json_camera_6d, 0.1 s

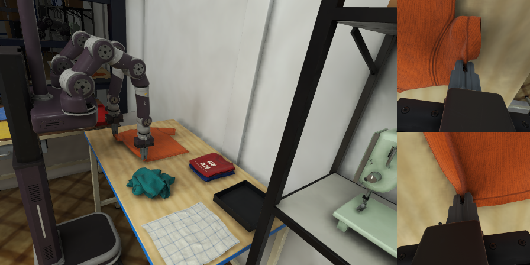R -306 136 1286, -11 90 42, 82 -15 55, 4. L -528 0 1459, -11 91 41, -82 15 -55, 5. Base. Camera 711, 11 -91 -41
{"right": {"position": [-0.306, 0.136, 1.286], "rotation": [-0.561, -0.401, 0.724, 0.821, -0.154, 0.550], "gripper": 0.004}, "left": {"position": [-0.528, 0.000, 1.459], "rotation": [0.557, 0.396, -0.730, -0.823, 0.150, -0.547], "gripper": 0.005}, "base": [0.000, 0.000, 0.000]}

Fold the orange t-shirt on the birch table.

{"right": {"position": [-0.302, 0.129, 1.286], "rotation": [-0.561, -0.401, 0.724, 0.820, -0.153, 0.551], "gripper": 0.000}, "left": {"position": [-0.516, -0.018, 1.459], "rotation": [0.557, 0.396, -0.730, -0.823, 0.148, -0.548], "gripper": 0.006}, "base": [0.000, 0.000, 0.000]}
